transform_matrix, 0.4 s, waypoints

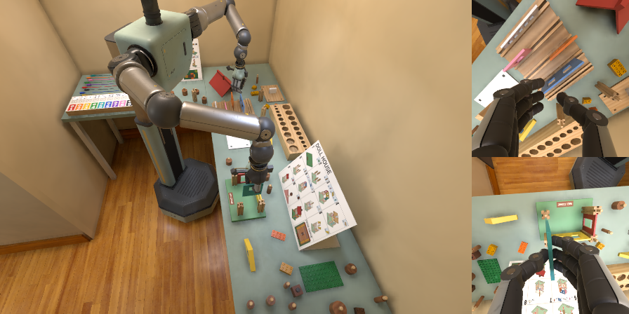R 624 -335 262, -4 6 -100, -50 86 8, 0, tips 0 -9 144, 23 8 146, 0 8 146, -23 8 146. L 306 366 195, 1 0 -100, 27 96 0, 20, tips 0 19 145, 23 -18 147, 0 -18 147, -23 -18 147. Base. Camera 712 -816 1035, -21 59 -78, 93 36 2
right matrix: -0.863 -0.504 -0.043 0.624 -0.506 0.861 0.062 -0.335 0.006 0.075 -0.997 0.262; gripper: 0.000; thumb: 0.000 -0.009 0.144; index: 0.023 0.008 0.146; middle: 0.000 0.008 0.146; ring: -0.023 0.008 0.146
left matrix: -0.962 0.272 0.009 0.306 0.272 0.962 0.002 0.366 -0.008 0.004 -1.000 0.195; gripper: 0.020; thumb: 0.000 0.019 0.145; index: 0.023 -0.018 0.147; middle: 0.000 -0.018 0.147; ring: -0.023 -0.018 0.147
base: 0.000 0.000 0.000

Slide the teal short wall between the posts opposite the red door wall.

right matrix: -0.863 -0.505 -0.023 0.625 -0.506 0.861 0.059 -0.335 -0.010 0.063 -0.998 0.196; thumb: 0.000 0.014 0.132; index: 0.023 -0.004 0.139; middle: 0.000 -0.012 0.135; ring: -0.023 -0.005 0.140
left matrix: -0.962 0.272 0.009 0.305 0.272 0.962 0.001 0.366 -0.008 0.003 -1.000 0.195; index: 0.023 -0.018 0.146; middle: 0.000 -0.019 0.147
